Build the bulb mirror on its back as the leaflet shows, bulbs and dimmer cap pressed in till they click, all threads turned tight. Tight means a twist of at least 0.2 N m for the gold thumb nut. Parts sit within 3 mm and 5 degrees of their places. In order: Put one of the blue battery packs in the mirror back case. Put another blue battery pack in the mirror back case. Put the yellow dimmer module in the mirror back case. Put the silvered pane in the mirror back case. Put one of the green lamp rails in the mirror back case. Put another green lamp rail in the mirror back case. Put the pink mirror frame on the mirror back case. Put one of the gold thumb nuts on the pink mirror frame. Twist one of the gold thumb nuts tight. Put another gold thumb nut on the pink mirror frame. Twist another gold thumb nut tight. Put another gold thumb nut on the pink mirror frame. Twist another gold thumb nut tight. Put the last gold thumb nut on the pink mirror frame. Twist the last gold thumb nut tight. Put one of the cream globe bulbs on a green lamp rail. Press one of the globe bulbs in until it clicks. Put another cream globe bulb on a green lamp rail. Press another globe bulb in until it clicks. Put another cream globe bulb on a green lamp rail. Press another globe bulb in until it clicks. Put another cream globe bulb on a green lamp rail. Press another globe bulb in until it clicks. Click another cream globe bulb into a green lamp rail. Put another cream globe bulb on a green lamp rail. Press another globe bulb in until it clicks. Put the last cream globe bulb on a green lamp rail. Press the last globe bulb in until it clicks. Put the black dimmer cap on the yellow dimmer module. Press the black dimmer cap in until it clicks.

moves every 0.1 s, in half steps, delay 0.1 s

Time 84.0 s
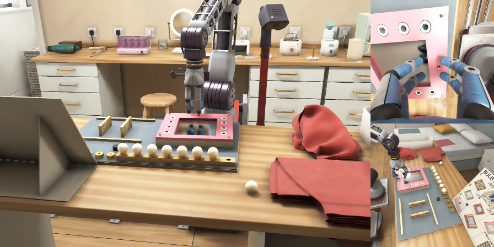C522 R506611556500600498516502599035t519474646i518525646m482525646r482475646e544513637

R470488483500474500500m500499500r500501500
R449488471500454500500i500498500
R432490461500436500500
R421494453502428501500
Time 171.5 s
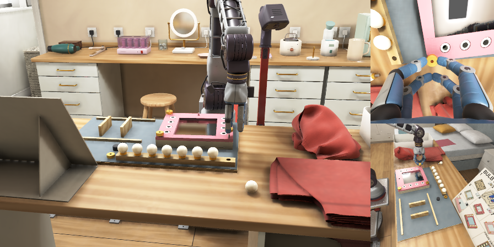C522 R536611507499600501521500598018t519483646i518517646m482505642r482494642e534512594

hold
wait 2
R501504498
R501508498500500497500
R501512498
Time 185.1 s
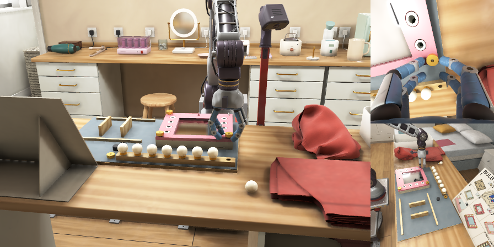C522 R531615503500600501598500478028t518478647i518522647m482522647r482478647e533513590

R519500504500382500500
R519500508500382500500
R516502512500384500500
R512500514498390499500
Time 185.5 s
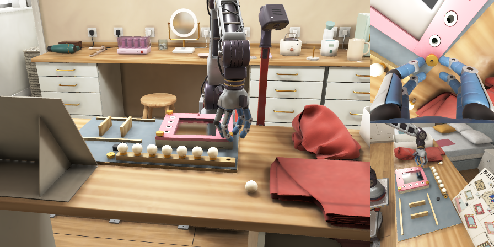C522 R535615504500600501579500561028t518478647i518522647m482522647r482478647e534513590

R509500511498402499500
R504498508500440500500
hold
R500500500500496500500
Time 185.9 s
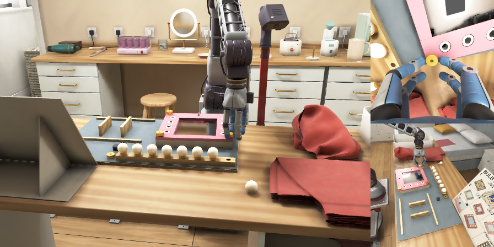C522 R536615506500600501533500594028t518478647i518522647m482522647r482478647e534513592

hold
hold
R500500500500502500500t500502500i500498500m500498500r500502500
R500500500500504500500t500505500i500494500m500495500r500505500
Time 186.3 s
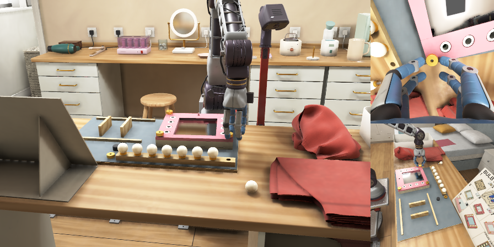C522 R537615506500600500533500594028t518478647i518522647m482522647r482478647e534513592

R500500500500508500500
R500500497500520500500t500505500i500494500m500495500r500505500
R496502492500558500500t500501499i500498499m500499499r500501499
R489502487500596500500t500506497i500491496m500492497r500507497
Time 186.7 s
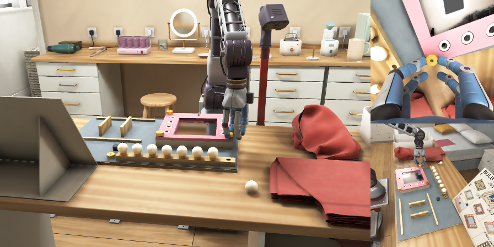C522 R536615505500600500552500585020t518481647i518518647m482517646r482484646e534513592

R485500487500614500500t500512495i500484493m500486494r500514494
R484498488500616500500t500515495i500480492m500483493r500517493
R483498493500616500500i500480492
R481500496500618500500i500479491m500492497
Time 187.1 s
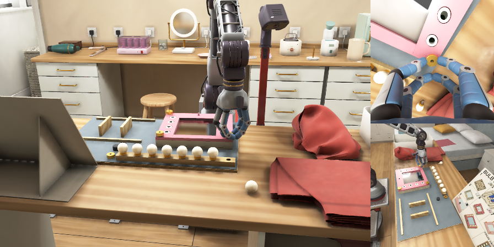C522 R533615503500600500596500527018t518483646i518517646m482506642r482494642e534513590

R480500500500618500500
R481498506500618500500
R483498510500616500500
R486500512500616500500
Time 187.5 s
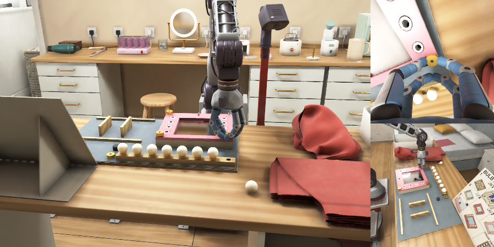C522 R529615504500600500576500435018t518483646i518517646m482506642r482494642e532513591

R488500516501618498500
R492498519501618498500
R496498519502618501500
R499500519502616501500
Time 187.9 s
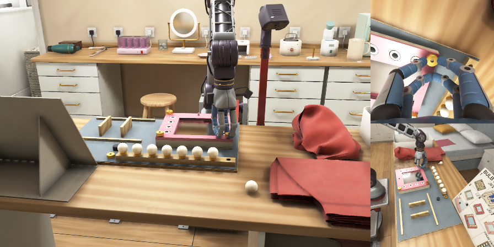C522 R527615508500600500499500400018t518483646i518517646m482506642r482494642e532512594

R504500518500616500500
R509498519500618500500
R511498515500618500500i500480492m500493497r500507497
R513500512500616500500
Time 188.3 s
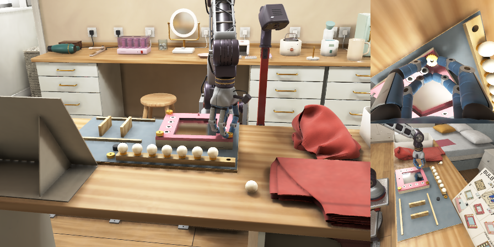C522 R529615511500600500430500428018t518483647i518517646m482506642r482494642e533512596

R516500509500616500500
R518500506500618500500i500482493m500494498r500506498
R519500501500618500500
R520500497500618500500t500513495
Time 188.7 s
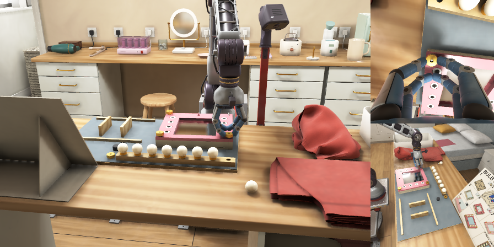C522 R533615512500600500402500518018t518483647i518516646m482506643r482494643e533512598

R517500493500618500500i500483494m500495498r500505498
R515500489500616500500t501512495i500484494m500496498
R512500487501610498500r500504498
R509500487501598498500t501511495m500497498
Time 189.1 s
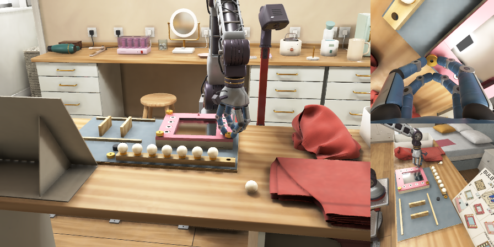C522 R536615510500600500448500586018t518483647i518517647m482506643r482494643e534512596

R504500491500562500500i500485494
Rt500511496
Rt500513495i500482493m500494497r500506497
Rt500514495i500480492m500492497r500507497
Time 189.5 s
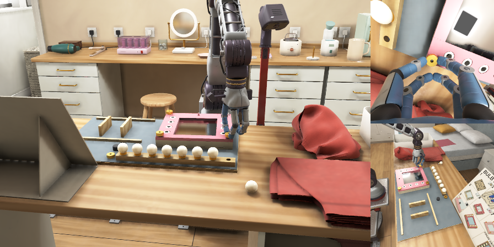C522 R537615509500600500473500596018t519483646i518517647m482507642r482494642e534512595

Rt500511496i500485494m500494497r500506497
R499500502500494500500t500504499i500495498m500498499r500502499
R499500504500482500500t500499500i500501500m500501500r500499500
R496500509500444500500m500501500
R492500514500406500500t500499500i500501500m500501500r500499500
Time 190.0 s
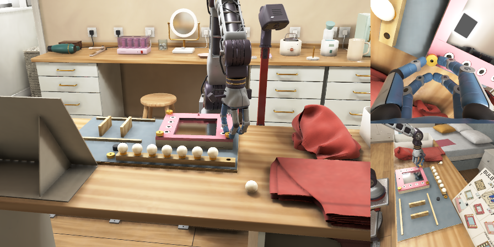C522 R536615510500600500455500589021t519481647i518518647m482508643r482493643e534512596

R488500513500388500500i500501500m500502500r500499500
R485500511500384500500t500498499i500503500m500503500r500497500
R481500509500382500500t500496499i500504499m500504500r500496500
R480500503500382500500t500497499
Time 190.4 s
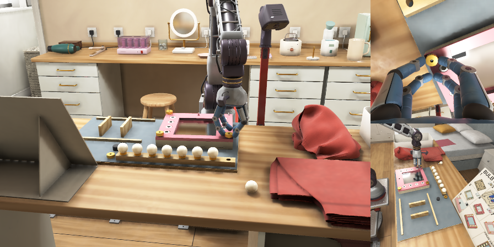C522 R533615513500600501403500525026t519479646i518521647m482510643r482491643e533512598

R481500499500382500500t500499500i500502500m500507502r500492502
R481500496500382500500m500508503r500491503
R483500493500382500500i500499500m500508503r500491503
R485500487500382500500i500499500m500506502r500494502
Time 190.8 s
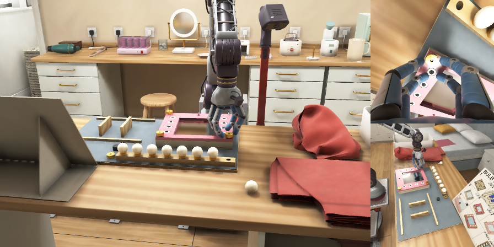C522 R530615512500600501413500451029t519478646i518523647m482517645r482483645e533512598

R489500485500384500500r500496501
R492500484498384499500
R496500482498382499500
R500500480500382500500
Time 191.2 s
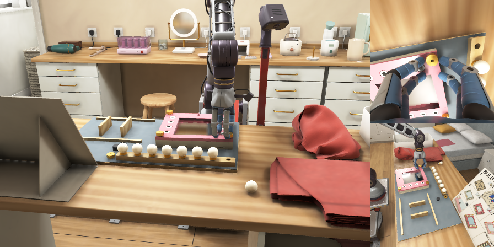C522 R527615509500600500481500402028t519478646i518522646m482521646r482479646e532512595

R504500481500382500500
R508500481500382500500
R512500484499382502500
R514500488498382499500
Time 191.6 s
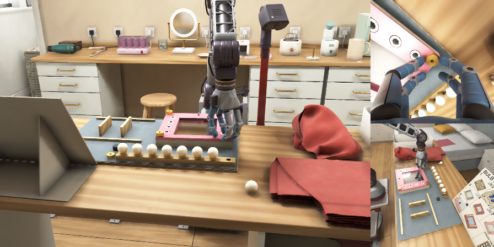C522 R528615505500600501564501423028t519478646i518522646m482521646r482478646e532513591

R516500492500384500500
R519500494500384500500
R521500498500382500500
R518500503500382500500
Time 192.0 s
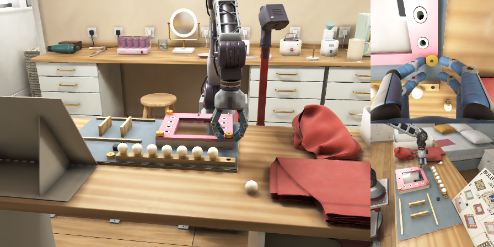C522 R533615503500600501599500510028t519478646i518522646m482521646r482478646e533513589

R517500507498382499500
R516500512498384499500
R512500514500390500500
R508500513500402500500
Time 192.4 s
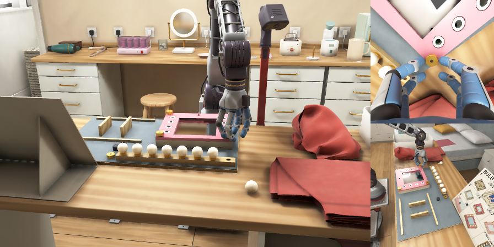C522 R536615505500600500558500582028t519478646i518522646m482521646r482478646e534513591

R504500508500440500500
R502500504500478500500
hold
hold
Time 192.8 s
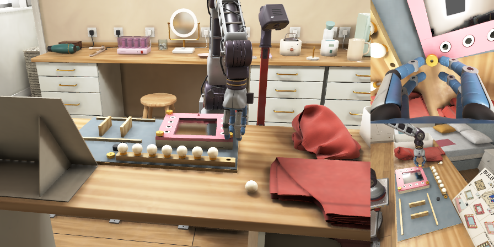C522 R537615506500600500533500594028t519478646i518522646m482521646r482478646e534513592

R500500500500502500500t500501500i500499500m500499500r500501500
R500500500500504500500t500504500i500495500m500496500r500504500
R501500498500508500500
R500500497500520500500t500504500i500495500m500496500r500504500
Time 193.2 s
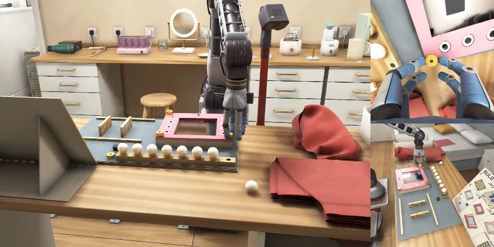C522 R537615506500600500535500593024t519480646i518520646m482519646r482480646e534513592

R494500491500558500500t500499500i500496500m500496500r500504500
R489500487500594500500t500502499i500497499m500498499r500502499
R487502488500612500500t500508498i500489496m500491497r500509497
R484500488500618500500t500513495i500482492m500485493r500515493
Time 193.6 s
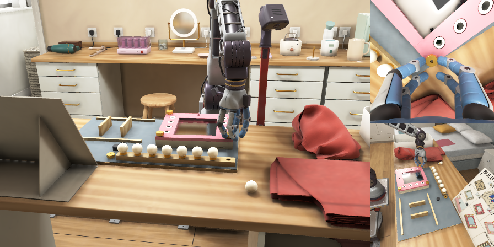C522 R535615504500600500583500556021t519481646i518517647m482514645r482485645e534513590

R481500492500618500500t500514494i500480491m500484493r500516493
R481500496500616500500t500514494i500479491m500488495r500512495
R482500502500616500500t500513495m500492497r500508497
R481500506500618500500
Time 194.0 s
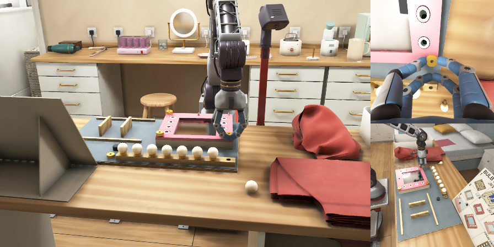C522 R531615503500600500599500484018t519483646i518517646m482506642r482494642e533513590

R483498510500618500500
R486498512502616501500
R487500515502616501500
R492500519500618500500
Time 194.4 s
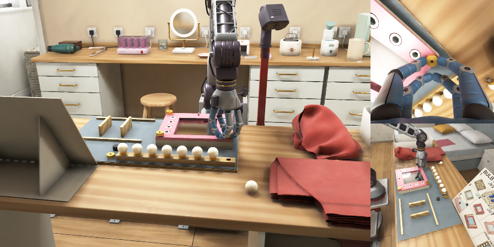C522 R528615506499600501541501409018t519483646i518517646m482506642r482494642e532513592

R496498519500618500500
R500500520500616500500
R503500520500616500500
R509500519500618500500
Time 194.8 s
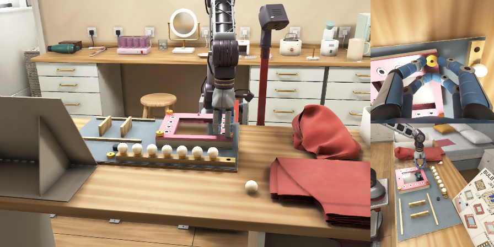C522 R528615510499600500457500410018t519483646i518517646m482506642r482494642e532512595

R511500515501618498500
R515500513501616498500
R517500510500616500500
R520500507500618500500
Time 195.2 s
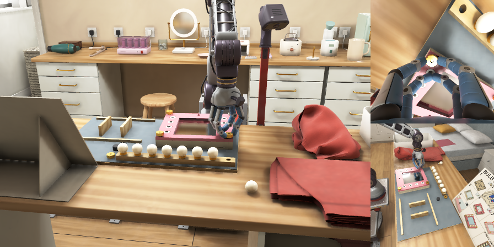C522 R530615512500600500407500464018t519482646i518517646m482506642r482494642e533512597

R520500502500618500500
R518500498501616498500
R517500493501616498500
R517500490502616501500
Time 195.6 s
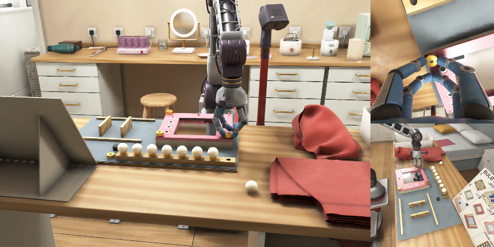C522 R534615512500600500412500548018t519482646i518516646m482506642r482494642e533512598

R514500488502612501500
R509500487500598500500
R506500492500560500500
R502500497500522500500
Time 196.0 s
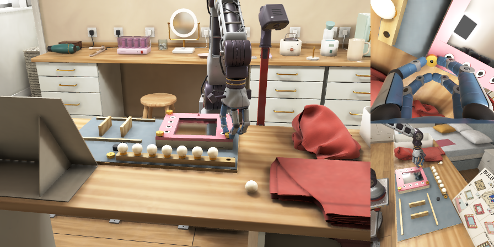C522 R536616509499600501472499596018t519482646i518516646m482506642r482494642e534512595

hold
hold
R502500501500494500500t500507498i500489497m500496499r500504499
R500500503500482500500t500499500i500499500m500499500r500501500
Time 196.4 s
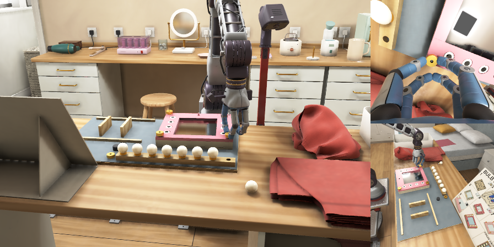C522 R537616509500600501473499596018t519482646i518516646m482506642r482494642e534512595

R497500510500442500500i500501500m500501500r500499500
R492500514500404500500t500499500
R488500513500384500500t500499500i500501500m500501500r500499500
R483500510500380500500m500501500r500499500
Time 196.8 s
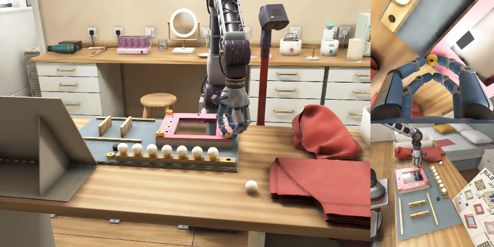C522 R536615511499600500430499571022t519480646i518519647m482507643r482492643e534512596

R480500508500380500500t500497500i500502500m500503500r500497500
R480500503500380500500t500498500i500502499
R481500499500380500500m500509502r500492502
R482498494500382500500t499500500i500502500m500510503r500490503
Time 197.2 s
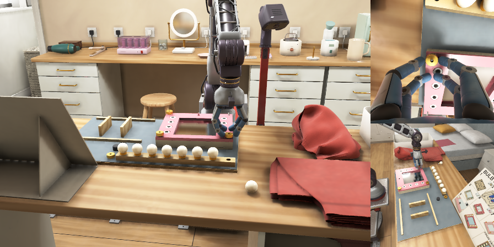C522 R532615513499600500401499490026t519478646i518520646m482510643r482490643e533512598

R481500492500382500500m500510503r500491503
R485500487500380500500r500493502
R489500485500380500500m500504501
R493500483500380500500
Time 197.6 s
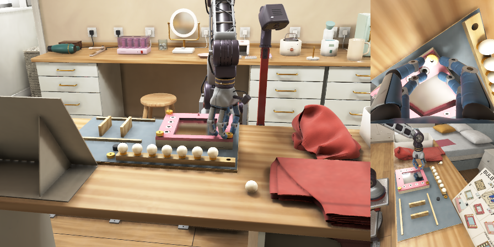C522 R528615510500600500445500417028t518478646i518522646m482520646r482480646e533512596

R497500480500380500500
R500500480500380500500
R504500481500380500500
R510500483500380500500
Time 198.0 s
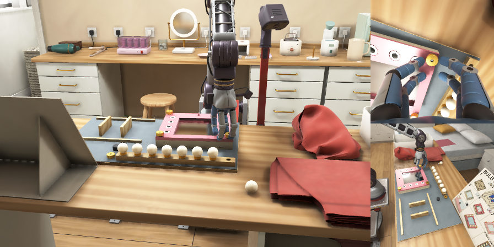C522 R528615506500600500541500409028t518478646i518522647m482521646r482479646e532513592

R513500485500380500500
R515500489500382500500
R517502493500382500500
R520502497500380500500
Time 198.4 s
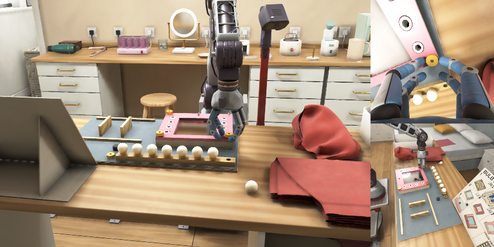C522 R531615503500600501596501474028t518478646i518522647m482521646r482479646e533513589

R520500500498380499500
R519498504498380499500
R517500510500380500500
R515500513500382500500
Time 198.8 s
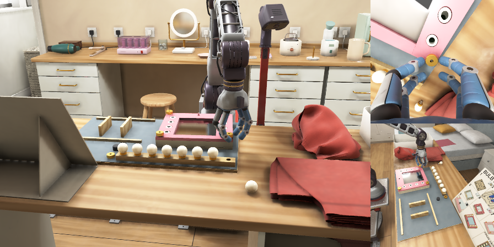C522 R535615504500600500587500549028t518478646i518522647m482521646r482479646e534513590

R511500513500388500500
R508500513500400500500
R503500510500438500500
hold
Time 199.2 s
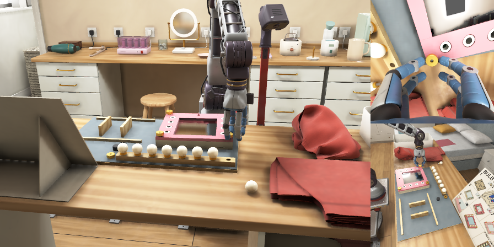C522 R537615507500600501526500597028t518478646i518522647m482521646r482479646e534513592

hold
R500500500500500500500
hold
Rt500502500i500498500m500499500r500501500
R500500500500502500500t500505500i500495500m500496500r500504500
Rt500508500i500492500m500492500r500508500
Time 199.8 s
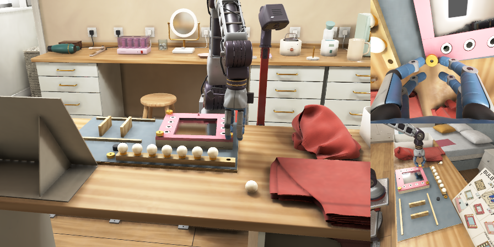C522 R537615507500600500524500597026t518479646i518521647m482521646r482479646e534513593

R500500500500504500500t500507500i500490500m500490500r500510500
R501500498500508500500t500507497i500490496m500491497r500509497
R500502497500516500500t500517492i500476488m500480490r500520490
R498502496500528500500t500526485i500464477m500471480r500529480
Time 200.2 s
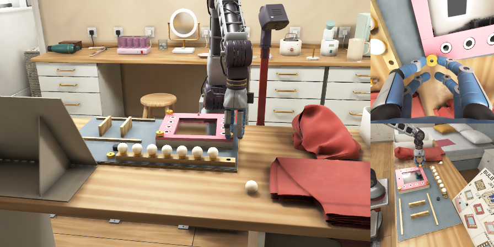C522 R537615507500600500529500596019t518482647i518517647m482511645r482489645e534513593

R496500492500558500500t500526486m500475484r500525484
R492500487500590500500t500529485i500462477m500475485r500525485
R489498487500606500500i500462478r500524486
R485498489500608500500t501528486
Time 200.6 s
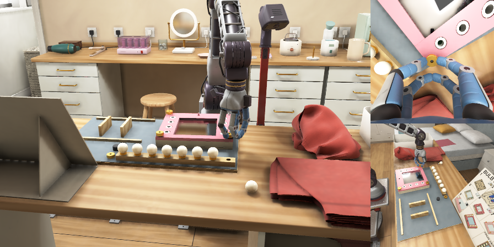C522 R535616504500600500578500562016t518484646i518516646m482505641r482495641e534513590

R483500493500608500500
R484500496500608500500
R483498500500608500500
R482498504500610500500
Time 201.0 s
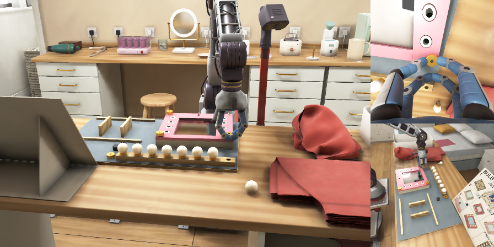C522 R532616503500600500600500497016t519484646i518516646m482505642r482495642e533513589

R483500507500610500500
R486500509501608498500
R488500513501608498500
R489498515502608501500
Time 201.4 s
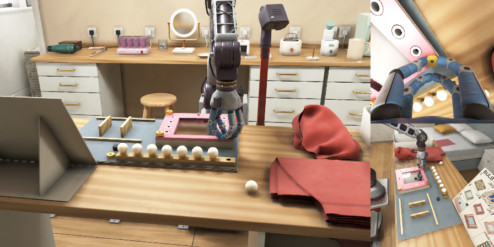C522 R529616505500600500567500426016t519484646i518516646m482505642r482495642e532513591

R493498517502608501500
R497500518500608500500
R500500517500610500500
R503498517500610500500
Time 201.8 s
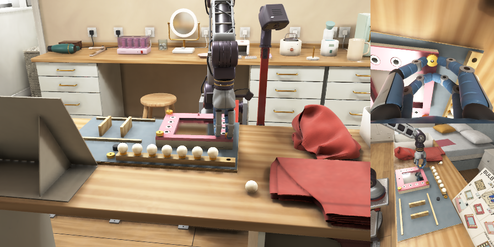C522 R527616508500600500492500400016t519484646i518517646m482505642r482495642e532512593

R507500517500608500500
R509500514500604500500
R510500510501584498500
R507500507501558498500
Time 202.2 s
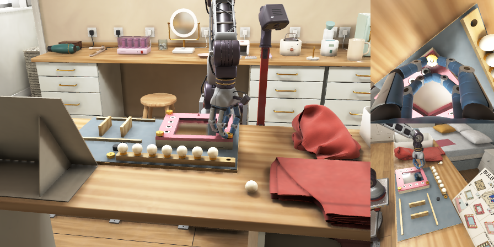C522 R529616512500600500425500434016t519484646i518517646m482505642r482495642e533512597

R503498502500530500500t499527486i501461477
R500500500500510500500
hold
R499498502
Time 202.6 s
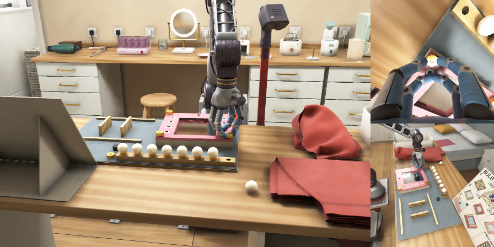C522 R530616512500600500413500450016t518484646i518516646m482505642r482495642e533512597

hold
hold
R508500503500542500500
R514500505500580500500
R514498505500580500500
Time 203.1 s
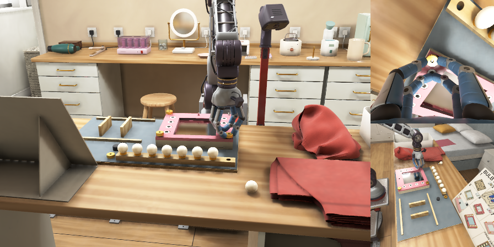C522 R531616512500600500403500477016t518484646i518517646m482505642r482495642e533512598

R510498503500560500500
R506500502500534500500
hold
hold
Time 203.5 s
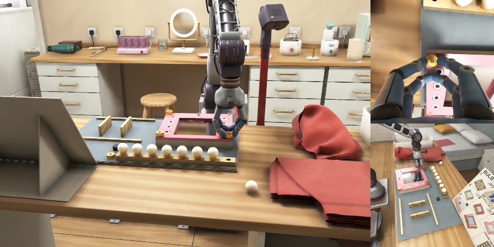C522 R532616513499600500400499506016t518484646i518517646m482505642r482495642e533512598

hold
R506498499501538498500
R512498497501574498500
R514500495500574500500
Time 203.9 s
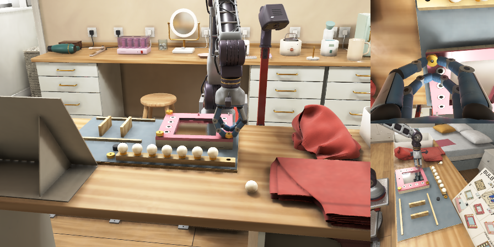C522 R533616512500600500403500525016t518484646i518516646m482505642r482495642e533512598

R510500497500556500500
R506498499500532500500
R503500500
hold
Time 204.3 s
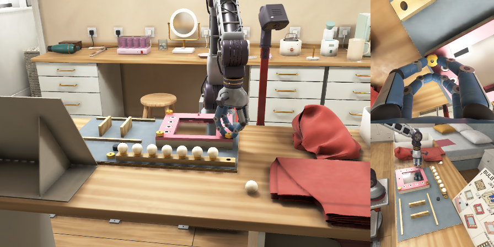C522 R535616512500600500417499556016t517484646i518517646m482505642r482495642e534512597

hold
R503498500500518500500
R505498496500536500500
R504500495500536500500
